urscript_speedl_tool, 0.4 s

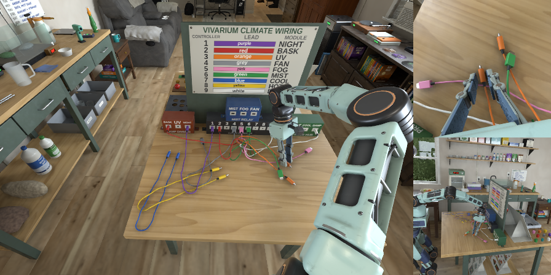R 332 644 529, 24 93 -29, -79 1 -61, 24. Base. Camera 669, 0 70 72, 100 0 0

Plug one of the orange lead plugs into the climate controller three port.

speedl(in_tool([0.000, 0.000, 0.000, -0.01, 0.00, 0.01]), a=5)
rq_move(255)
set_base([0.000, 0.000, 0.000])
